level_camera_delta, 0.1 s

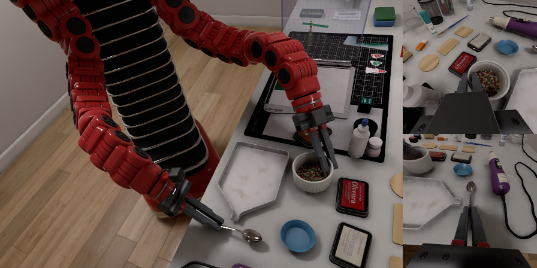R -84 619 296, 69 65 -32, -41 0 -91, 7. L 191 597 405, 19 67 -72, -97 0 -26, 9. Camera 646, -14 72 68, 98 19 0

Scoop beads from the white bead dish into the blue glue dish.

R500474504503500500494 L496477500501504495491
